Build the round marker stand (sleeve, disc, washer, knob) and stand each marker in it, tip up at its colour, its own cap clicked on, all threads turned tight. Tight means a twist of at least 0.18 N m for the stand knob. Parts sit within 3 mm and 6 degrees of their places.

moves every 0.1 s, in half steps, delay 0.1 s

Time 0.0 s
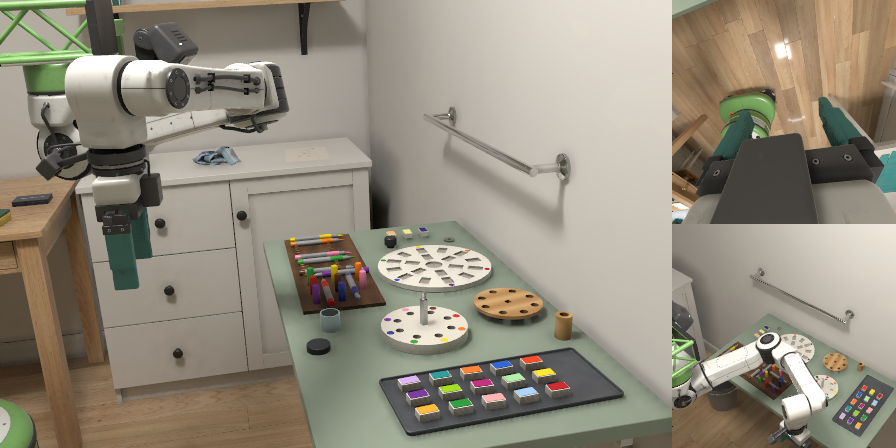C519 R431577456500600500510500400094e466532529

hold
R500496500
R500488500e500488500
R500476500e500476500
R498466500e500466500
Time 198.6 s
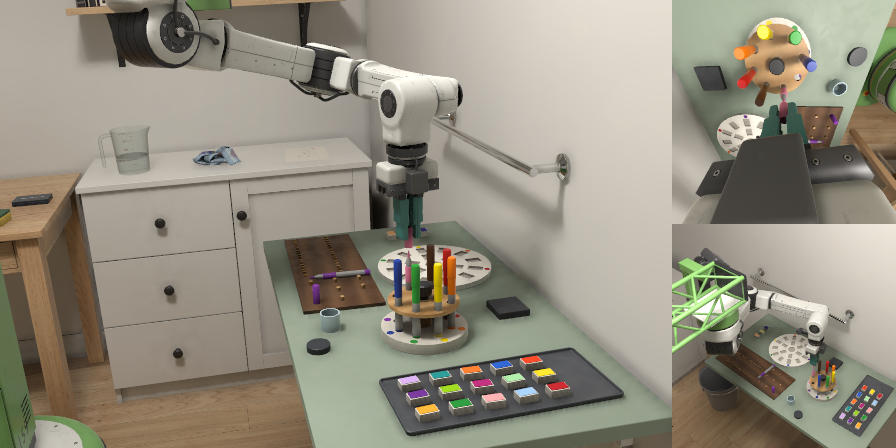C519 R527597531500600500406500465013e492531606

R498526502
R500538500
R502536500
R500530500
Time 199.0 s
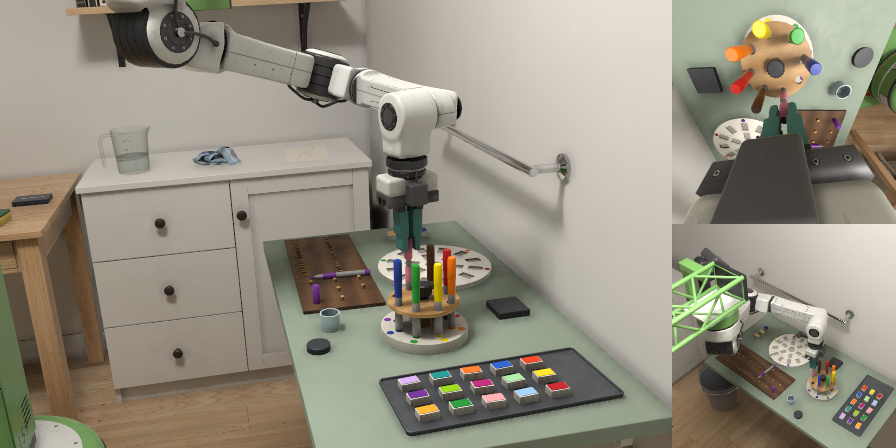C519 R527604532500600500406500465013e491535605

R500522500
R500516500
R500516500
hold
hold
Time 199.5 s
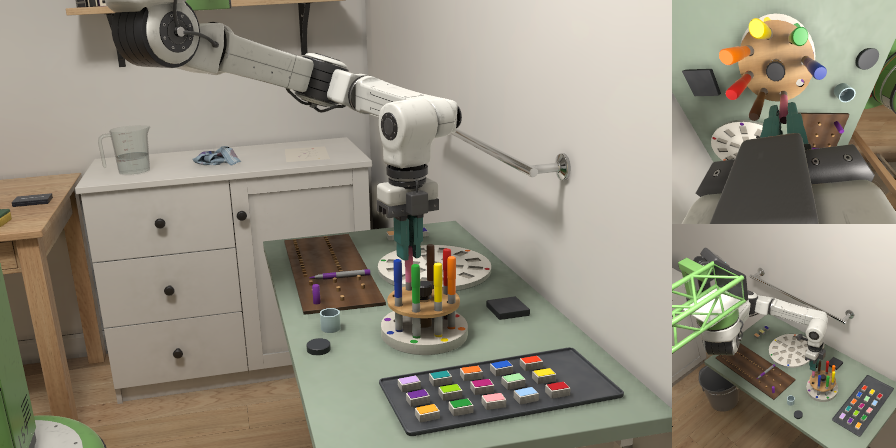C519 R527606531500600500406500465013e491537605

R500502502
R500492502
R500490500
hold
hold
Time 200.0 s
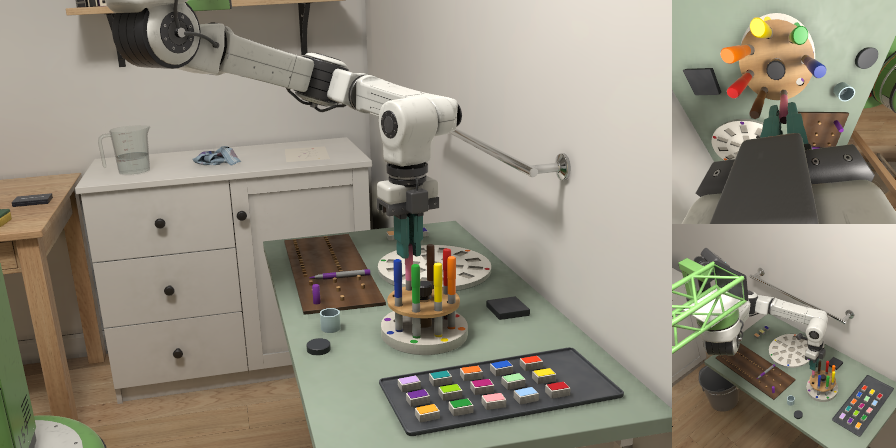C519 R527605532500600500406500465013e491536605

hold
R498502500
R498508500500500500510
hold
R500502500
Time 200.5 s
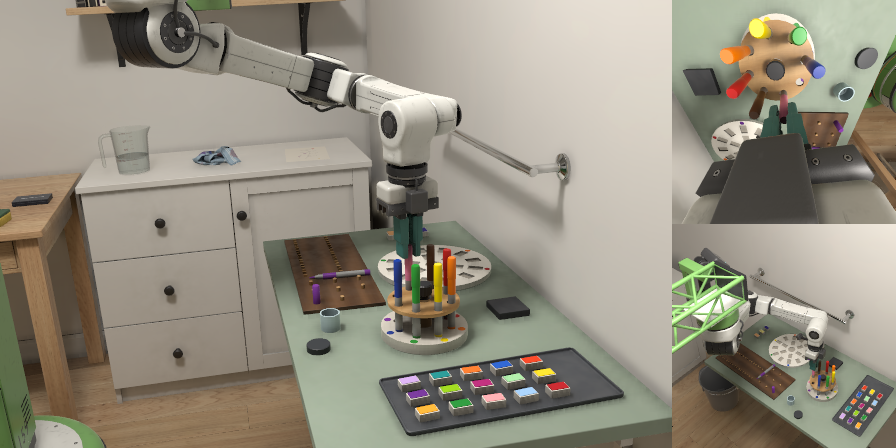C519 R527606532500600500406500465013e491537605

hold
hold
hold
R500498500
R500486500e504486502
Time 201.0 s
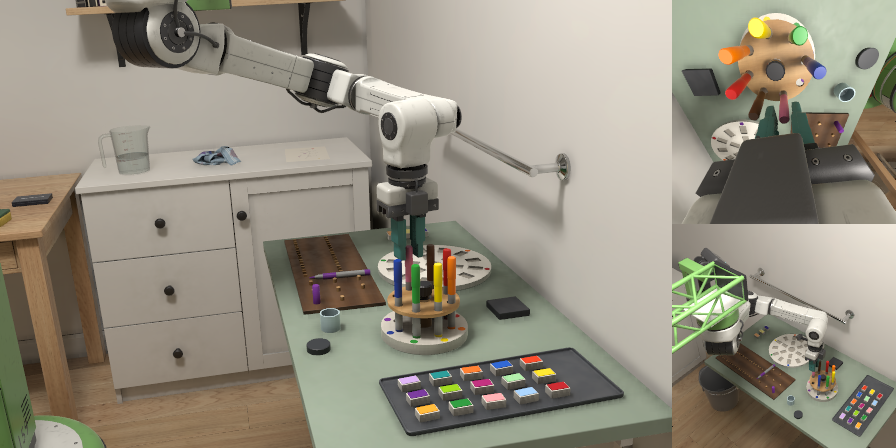C519 R527606532500600500406500465023e491537605

R500474500
R500470500
R500474500
R500484500
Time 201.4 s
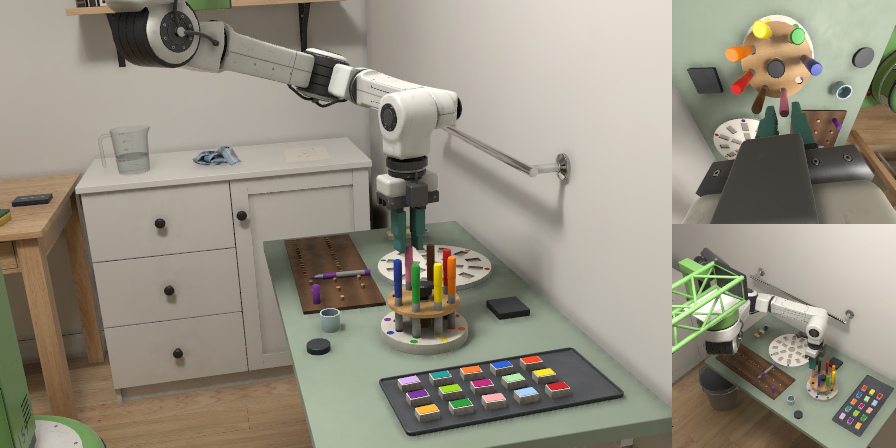C519 R527601532500600500406500465023e492533606

hold
hold
R500498500500500500477
hold
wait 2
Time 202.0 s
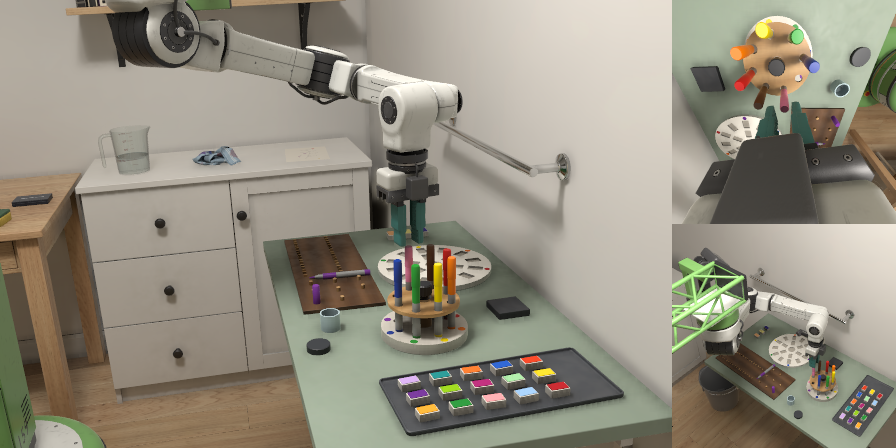C519 R527600532500600500406500465023e492533606

hold
hold
hold
hold
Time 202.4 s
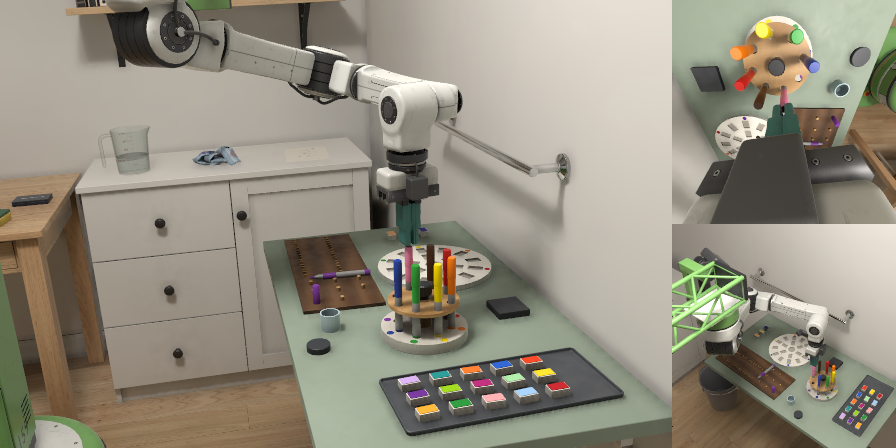C519 R527600532500600500406500465000e492533606

R500502500
R500508500
R498516500
R498518500
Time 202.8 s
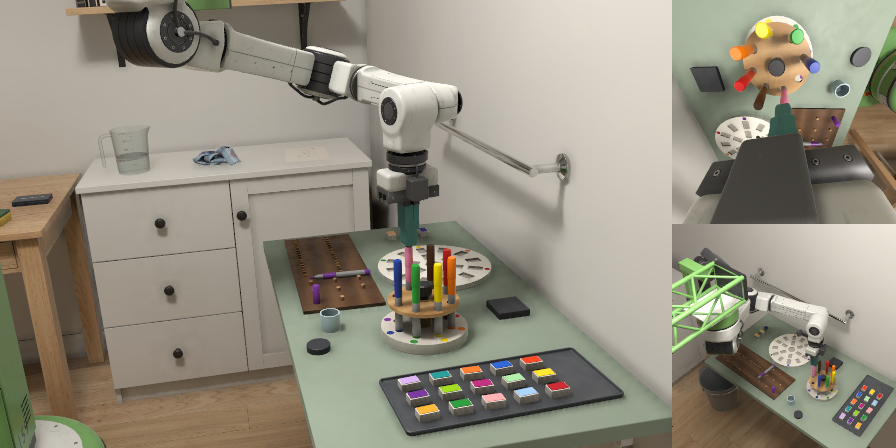C519 R527601532500600500406500465000e492534606

R500516500
R500524502
R500528502
R498530502
hold
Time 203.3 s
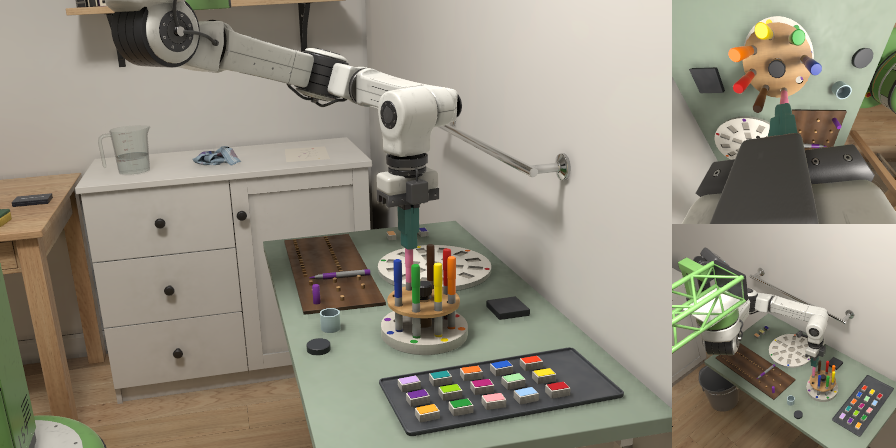C519 R527601531501600500406500465000e491534606

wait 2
R498518502
R498504502
R498492502
R498480504500504500500
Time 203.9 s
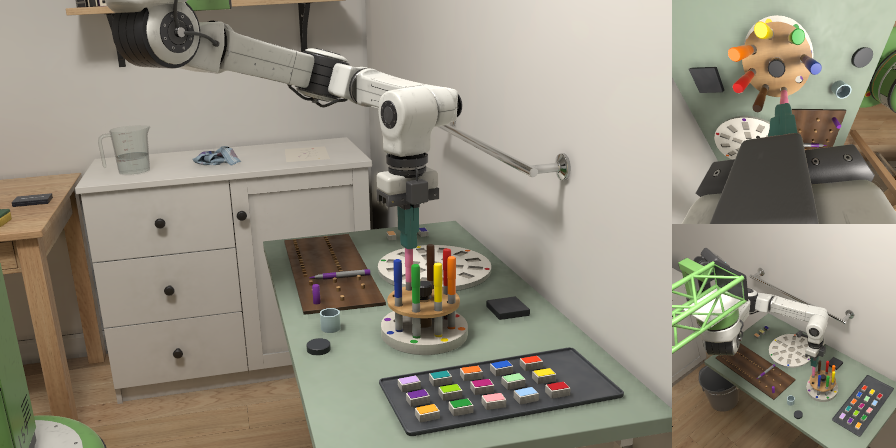C519 R527601532500600500406500465000e491534606

R488472515502514500500
R481474524506524503500e498462516
R486484519506518503500e505454513
R495494508502508500500e510456503
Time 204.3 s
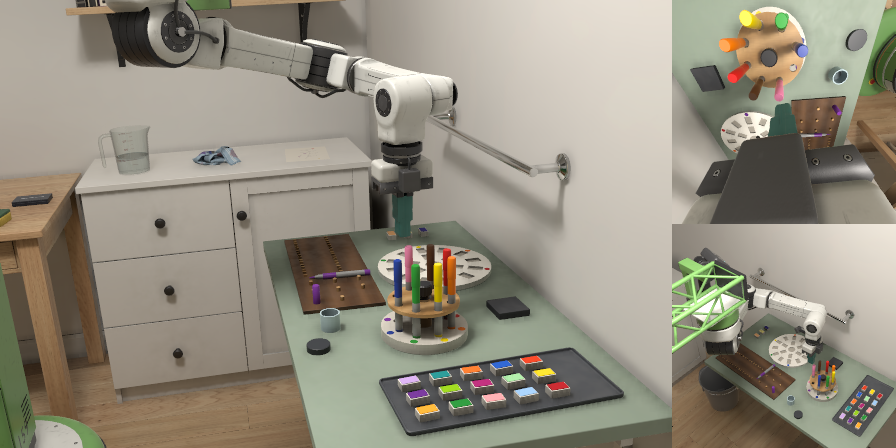C519 R524596535499600503403500477000e491527609

Re512460497
R491500511504512500516
R472506537510536501500
R459512560516556502500
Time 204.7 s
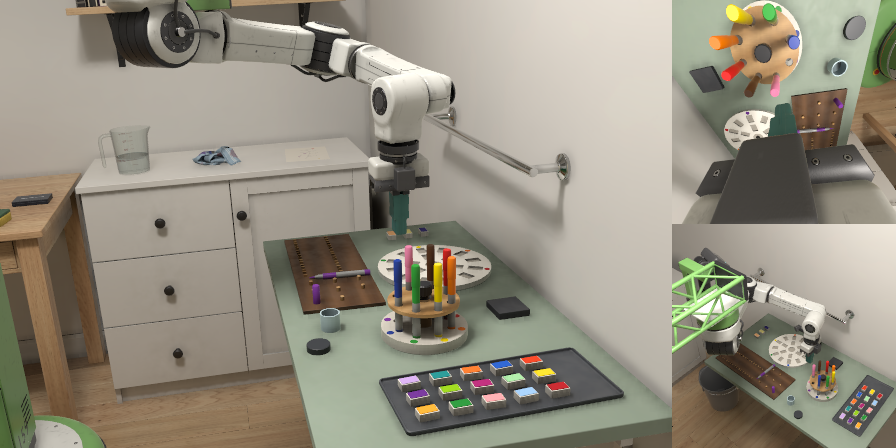C519 R521597539500600507401500490000e492520610

R455518566518562500500
R457524566519562496500
R457526566517562496500
R457528566517562494500e460484538
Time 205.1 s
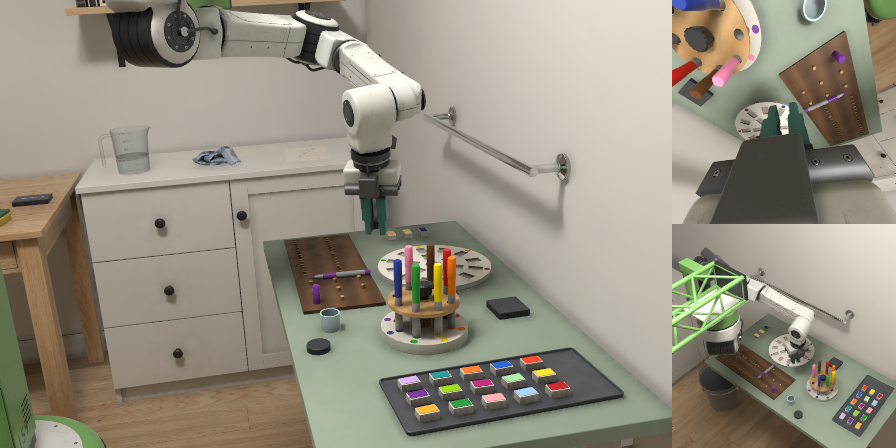C519 R512601553507598518407500536016e485515617

R459532564515562492500e439514546
R464530556513558491500e424534548
R471524543509544493500e427532542
R476520532507534493500e442518532
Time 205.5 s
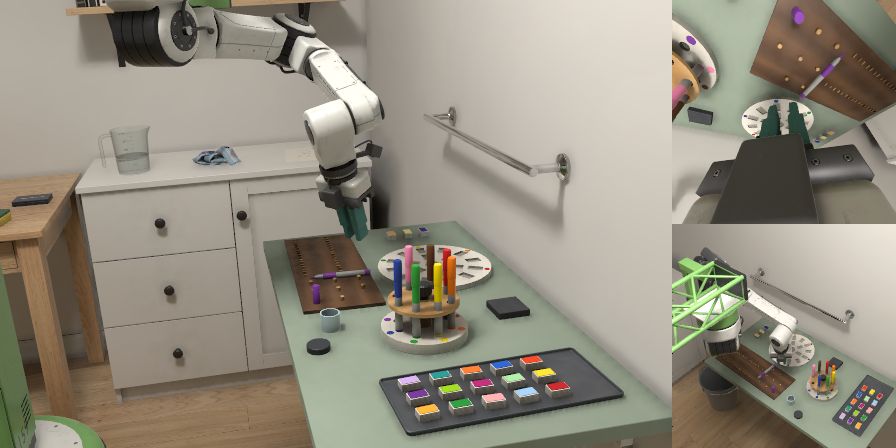C519 R504608565522595521429501570016e471519626

R479518528507532493500e455504523
R481518528507532493500e449504525
R481520530505530492500e435510527
R481522530503530492500e427510526
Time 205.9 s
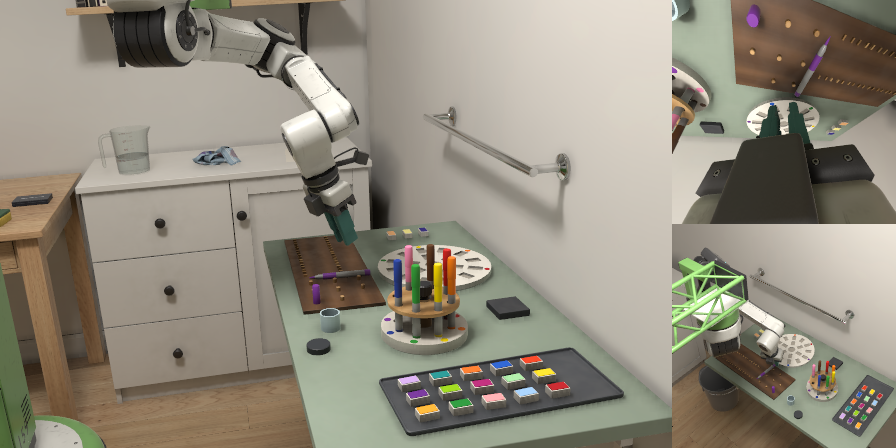C519 R499612572532593519448500585016e459521632

R481522528505530492500e425510526
R479522526505530492500e425510520
R481524524503528492500e421508520
R483524526501528492500e424504512
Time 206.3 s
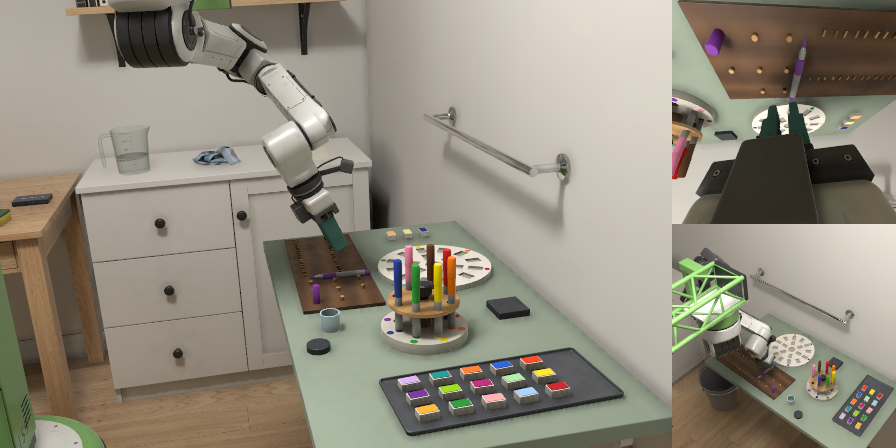C519 R495617577541590514468500595016e442523636

R481524524501528492500e427502508
R482528522501524494500e427508506
R484534518501520494500e439514502
R491532513500514496500e468510501
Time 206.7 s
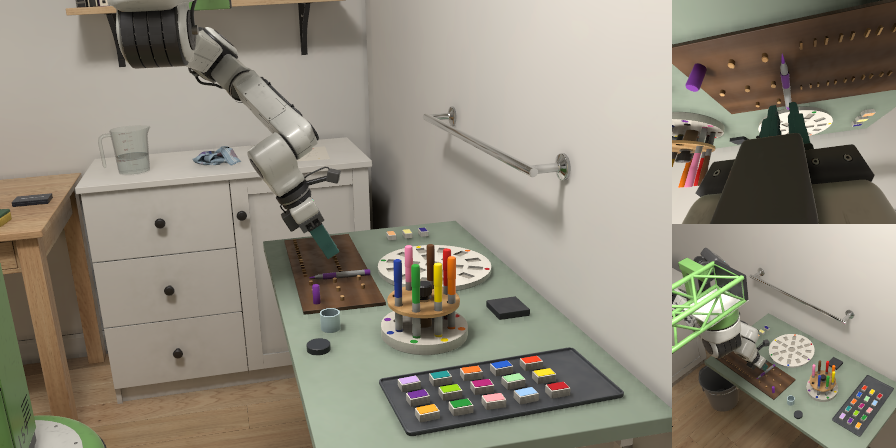C519 R492624582547588506486500599016e428525637

R495516506500508498500
R498504500
hold
hold
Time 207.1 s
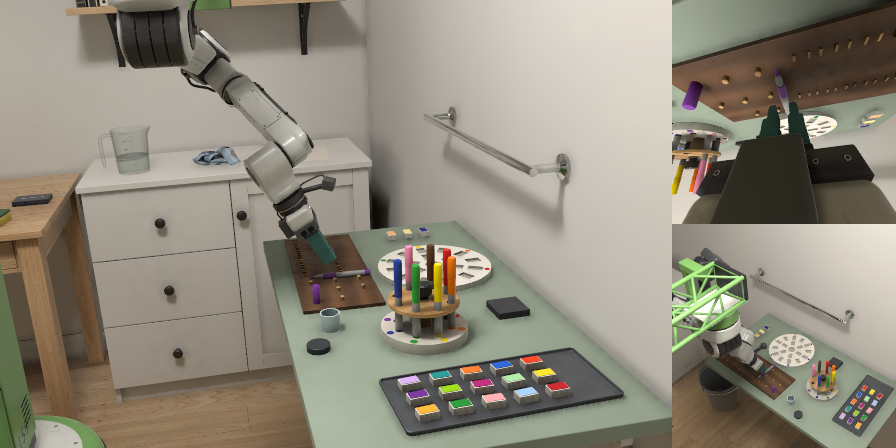C519 R491626583548587505490500599016e426525637

hold
hold
R502500500
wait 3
R498516500500498500500
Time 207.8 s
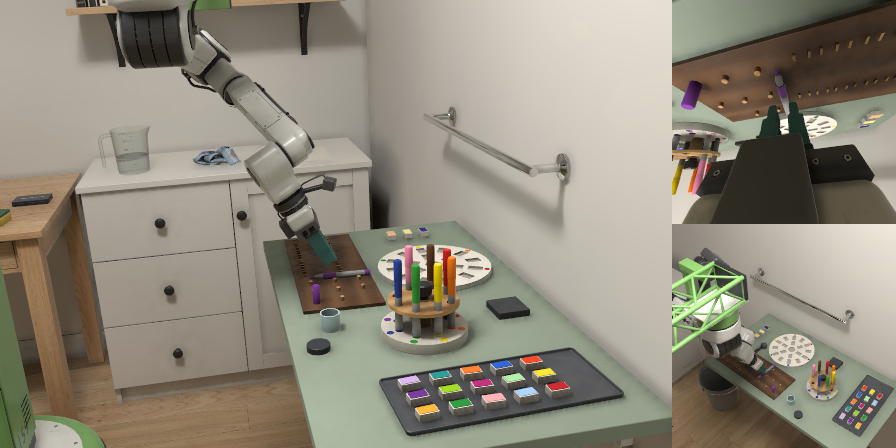C519 R491626583548587505490500599016e427525637

R498534500
R498540500502498500500
R498536500
R500520500
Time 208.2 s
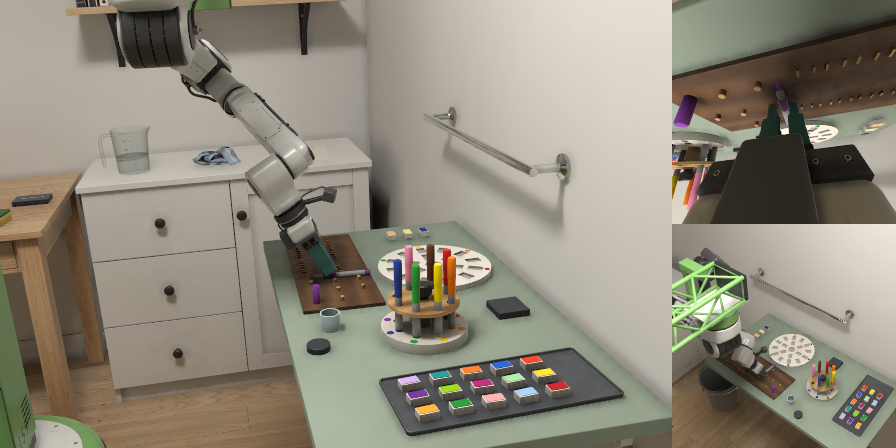C519 R491634583548587506488500599016e427532636

R500506500
hold
R500500500500500500484
hold
R500498500
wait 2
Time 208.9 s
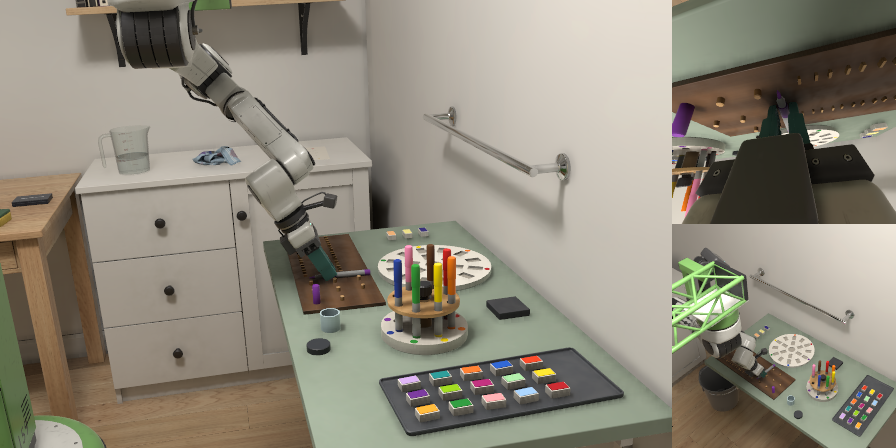C519 R491634583548587506488500599015e427532636

hold
hold
hold
R501474494499494506500
R505448487497482512500e524480505
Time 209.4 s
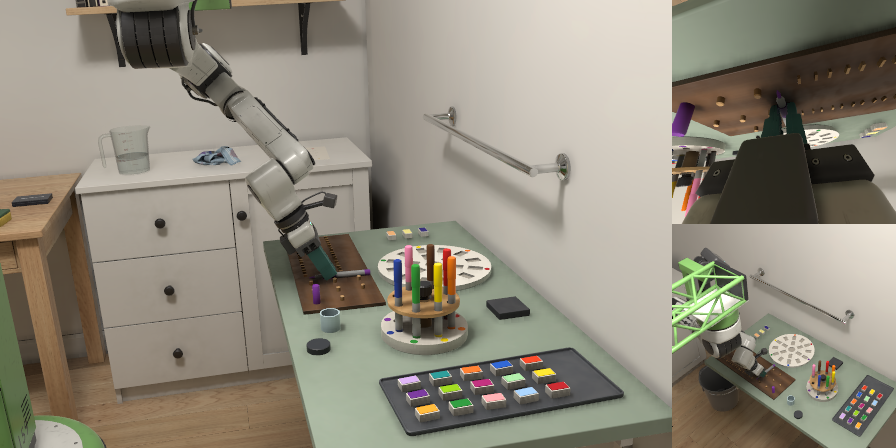C519 R491634583548588506487500599011e428531636

R511442473493466523500e549494497
R514448461490450535500e572516488
R516454449486444541500
R516460445480442538500
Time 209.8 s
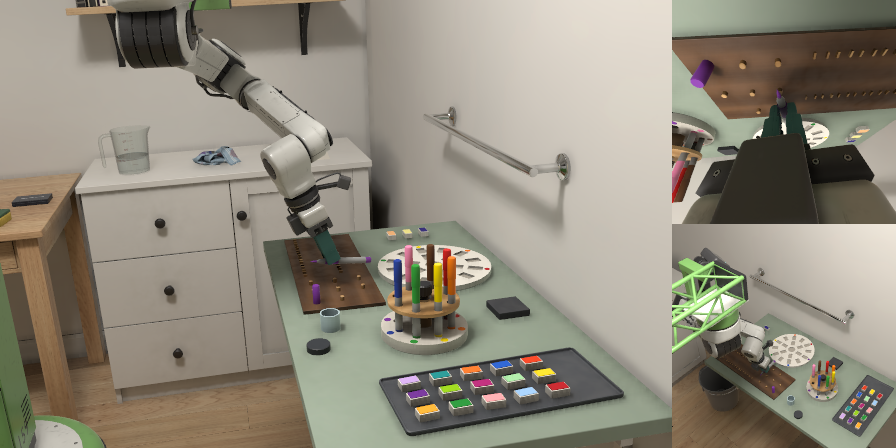C519 R493622576526596511460500591011e441532634

R516462445476442536500
R516464443472444533500
R518466442469444531500
R521468440465442526500
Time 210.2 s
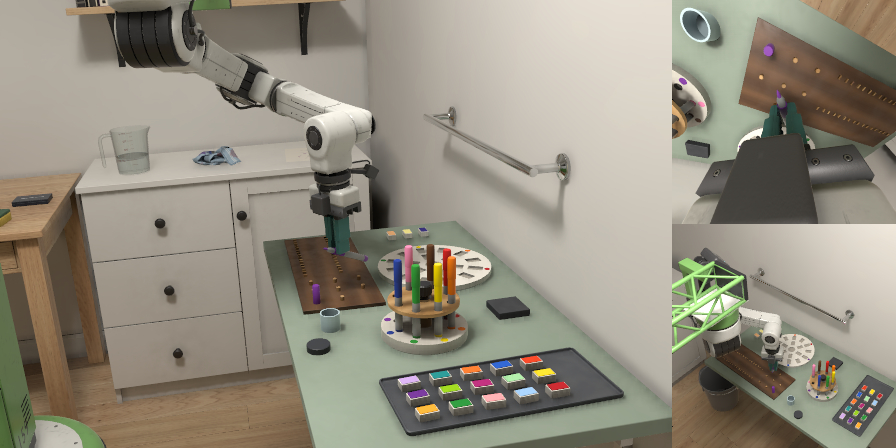C519 R497614564498600497425500566011e449541630

R525468440463442522500
R527468440462442518500
R529470439459442512500
R531470439457442507500
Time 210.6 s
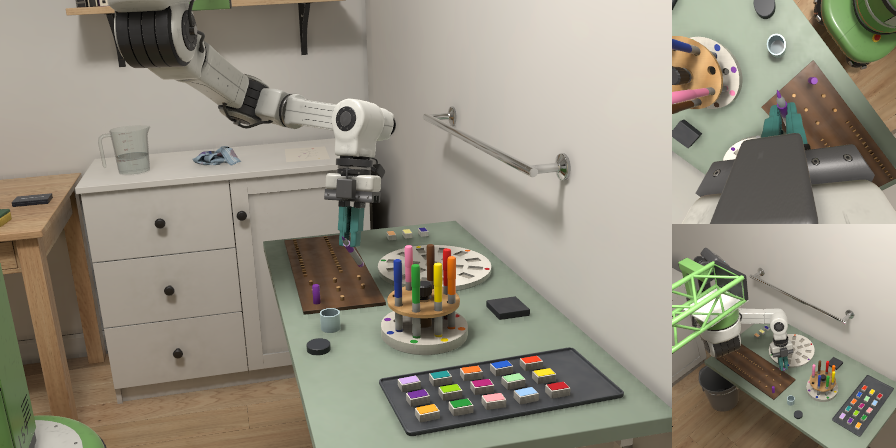C519 R503607551490594467404500528011e445552625

R533470439457444503500
R534472441458444499500
R536472442456442495500
R536474444457442489500
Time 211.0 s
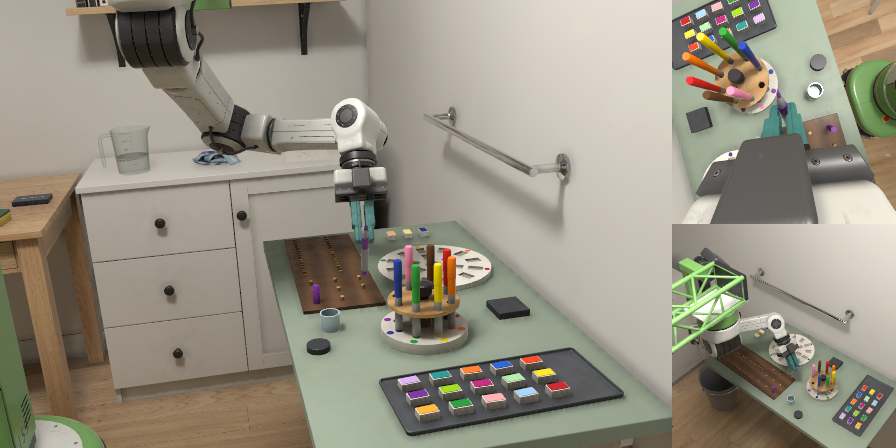C519 R510601538510578438401500485011e433568616

R538478446459442486500
R539482452464444482500e422566423
R532498463471456485500
R521512476481470488500
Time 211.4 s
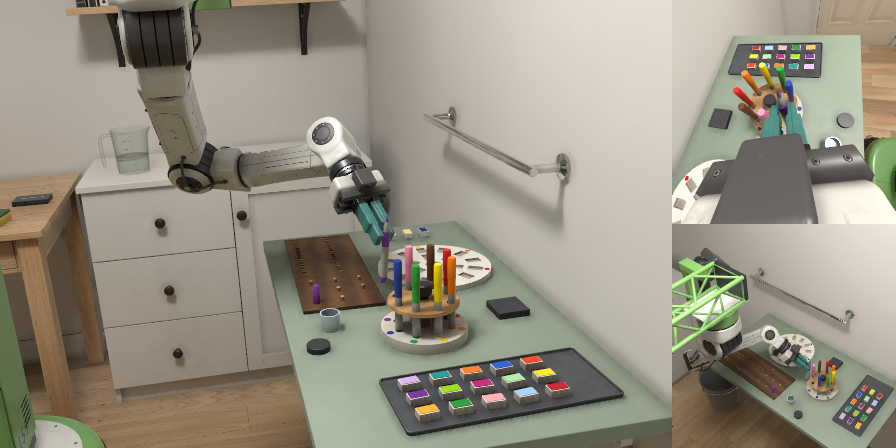C519 R518596528546555430416500446011e417582600

R509514487491486493500
hold
R500502500500500500500
hold
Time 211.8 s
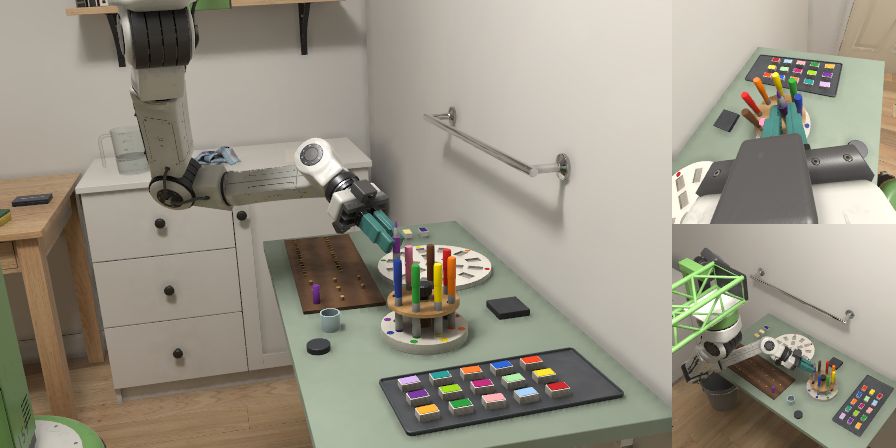C519 R521599525555548432422500438011e413584597

R498500500
R498506502
R498514502502500498500
R498530500
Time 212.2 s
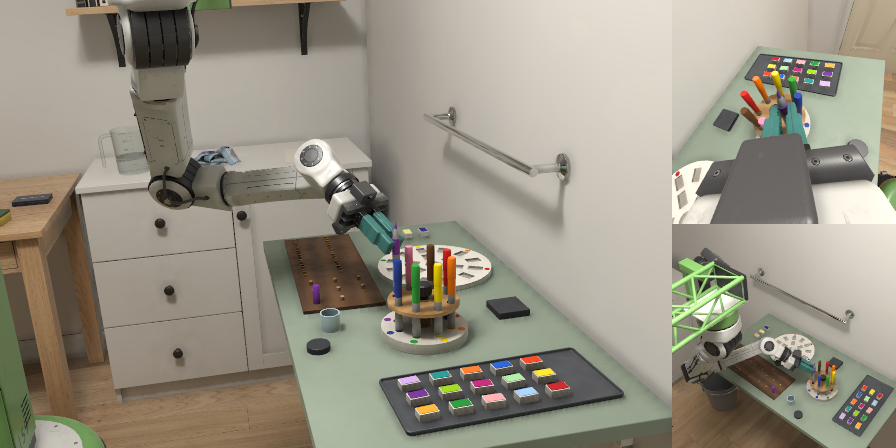C519 R520600525555548432422501438011e413584597

R498546500
R500554500e491504491
R500554500e493506487
R498544500e495504491
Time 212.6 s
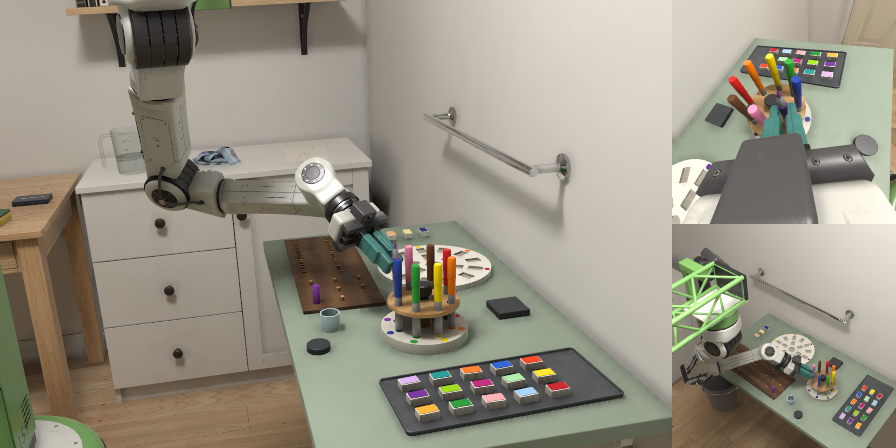C519 R520611525555548432422501438011e411584596

R498530500e498502496
R500514500e500502498
Re500502498
hold
